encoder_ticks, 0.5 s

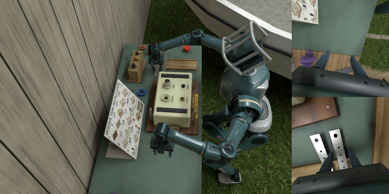R joints 80 43 -94 57 -90 77 -75, 576 -371 25, 0 0 -100, 100 0 0, 44. L joints 122 68 -105 80 -81 107 -84, 450 469 292, 0 0 -100, -99 10 0, 64. Torso joints 307. Base. Camera 354 1143 1593, 14 -61 -78, -99 -12 -8
2962,2532,976,2693,1023,2926,1190,44,3437,2820,858,2960,1126,3267,1096,64,307,0,0,2048

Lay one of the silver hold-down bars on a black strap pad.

2962,2533,976,2693,1023,2926,1190,1,3437,2820,858,2961,1126,3267,1096,64,307,0,0,2048
